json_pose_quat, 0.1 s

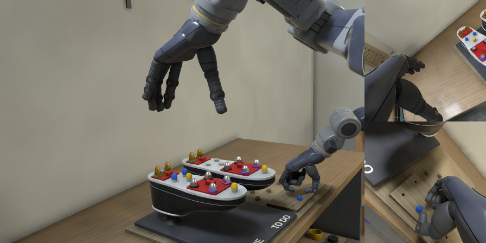R 423 -240 36, 0 -1 -100, 97 25 0, 13, tips 17 27 107, 17 67 108, 7 44 74, -10 40 66, -22 39 60. L 393 266 381, 0 0 -100, -100 0 0, 96, tips 15 12 123, 21 -106 124, 4 -106 125, -13 -107 122, -28 -104 102. Base. Camera 2 747 482, 64 -74 -20, -77 -64 -6
{"right": {"position": [0.423, -0.240, 0.036], "rotation": [0.003, 0.611, 0.792, -0.001], "gripper": 0.013, "thumb": [0.017, 0.027, 0.107], "index": [0.017, 0.067, 0.108], "middle": [0.007, 0.044, 0.074], "ring": [-0.010, 0.040, 0.066], "little": [-0.022, 0.039, 0.060]}, "left": {"position": [0.393, 0.266, 0.381], "rotation": [0.000, 0.707, -0.707, -0.002], "gripper": 0.096, "thumb": [0.015, 0.012, 0.123], "index": [0.021, -0.106, 0.124], "middle": [0.004, -0.106, 0.125], "ring": [-0.013, -0.107, 0.122], "little": [-0.028, -0.104, 0.102]}, "base": [0.000, 0.000, 0.000]}

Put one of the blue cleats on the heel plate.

{"right": {"position": [0.424, -0.240, 0.032], "ring": [-0.010, 0.041, 0.065], "little": [-0.021, 0.039, 0.059]}, "left": {"position": [0.393, 0.265, 0.381]}}
